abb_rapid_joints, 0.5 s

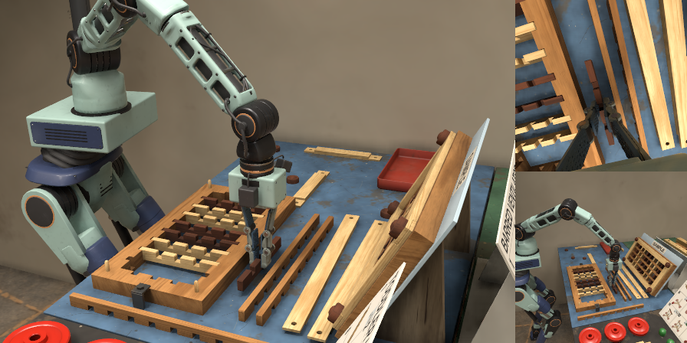R joints 42 57 19 81 -23 46 -98, 535 -293 38, 0 0 -100, 99 -13 0, 11. Torso joints 356. Base. Camera 871 -1296 658, -29 88 -38, 95 30 -3
MoveAbsJ [42.3,57.2,19.3,80.6,-22.9,46.0,-98.0], vmax, fine, tool0;
g_MoveTo 11.2;
Set_torso [356.3];
Set_base [0.0,0.0,0.0];

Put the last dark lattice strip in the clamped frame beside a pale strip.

MoveAbsJ [44.1,49.0,18.6,84.9,-18.7,49.1,-91.1], vmax, fine, tool0;
g_MoveTo 0.0;
